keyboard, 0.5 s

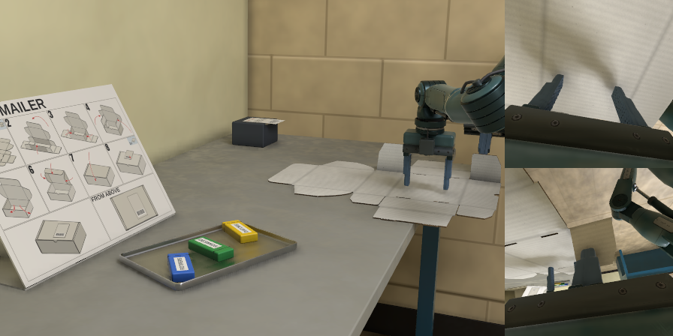R 577 354 1564, -26 76 -60, 92 0 -40, 0. L 409 390 1454, 2 100 5, 92 0 -38, 78. Base. Camera 416, 0 24 97, 100 0 0

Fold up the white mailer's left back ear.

R> a60 r29 w26 i21 l9 z58 L> a104 r17 s63 i19 e1 l8 x58
